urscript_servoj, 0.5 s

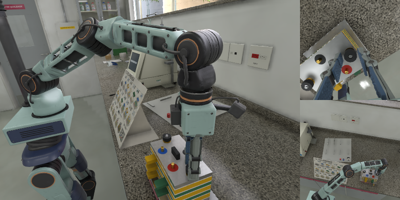R joints 36 61 -42 47 37 82 -44, 447 -517 174, 0 1 -100, -37 -93 -1, 39. Torso joints 449. Base. Camera 268 -787 498, 27 87 -41, 95 -32 -7
servoj([0.6224, 1.0655, -0.7355, 0.8178, 0.6372, 1.4353, -0.7601])
rq_move(183)
set_torso([0.449])
set_base([0.000, 0.000, 0.0000])

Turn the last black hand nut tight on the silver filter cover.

servoj([0.6815, 1.0319, -0.5690, 0.8116, 0.4962, 1.4090, -1.8481])
